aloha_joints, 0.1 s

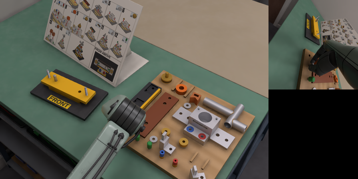R joints 15 -4 111 27 -76 -70, 536 -28 43, 24 -19 -95, 64 76 0, 0, tips 20 44 148, 22 68 150, 8 53 81, -14 48 73. Torso joints 778. Base. Camera 15 -265 819, 64 25 -73, 36 -93 -1
[0.261, -0.065, 1.932, 0.474, -1.331, -1.221, 0.00, 0.020, 0.044, 0.148, 0.022, 0.068, 0.150, 0.008, 0.053, 0.081, -0.014, 0.048, 0.073, 0.778, 0.000, 0.000, 0.000]

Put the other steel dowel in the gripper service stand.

[0.261, -0.064, 1.935, 0.473, -1.334, -1.219, 0.00, 0.021, 0.052, 0.146, 0.023, 0.059, 0.147, 0.008, 0.053, 0.078, -0.014, 0.049, 0.071, 0.778, 0.000, 0.000, 0.001]
